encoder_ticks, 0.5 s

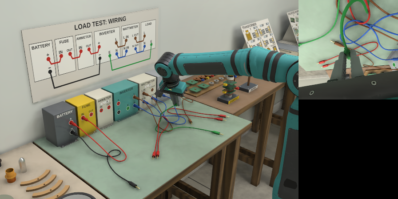R joints 16 -3 108 -25 73 86, 583 -245 120, -5 -41 -91, 100 -10 -1, 11. Camera 106 1005 742, 40 -82 -42, -90 -44 0
2230,2010,3272,1758,2882,3031,11

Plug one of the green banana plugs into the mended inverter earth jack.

2207,2016,3279,1807,2611,2536,0
